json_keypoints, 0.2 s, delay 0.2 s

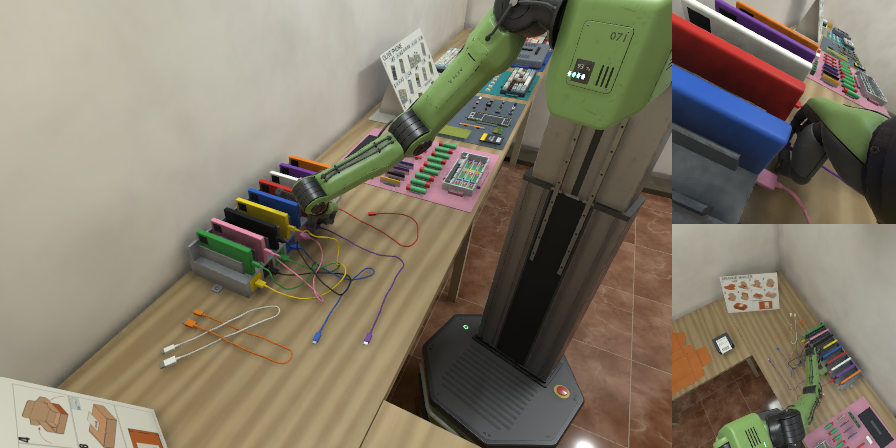R 369 -486 19, 9 -16 -98, -95 -31 -4, 4, tips 16 33 107, 18 60 108, 7 45 63, -10 43 56. Base. Camera 960 241 789, -52 -57 -63, -72 69 -2
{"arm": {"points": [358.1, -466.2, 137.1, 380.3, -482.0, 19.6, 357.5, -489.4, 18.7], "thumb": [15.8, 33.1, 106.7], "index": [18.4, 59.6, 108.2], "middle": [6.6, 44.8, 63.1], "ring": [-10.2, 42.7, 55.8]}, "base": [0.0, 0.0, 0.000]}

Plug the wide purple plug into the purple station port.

{"arm": {"points": [363.3, -476.5, 137.6, 384.5, -492.9, 20.2, 365.4, -498.8, 19.3], "thumb": [21.0, 56.9, 91.6], "index": [23.2, 36.5, 91.1], "middle": [6.6, 45.5, 63.6], "ring": [-10.2, 42.7, 55.7]}, "base": [0.1, 0.0, 0.000]}
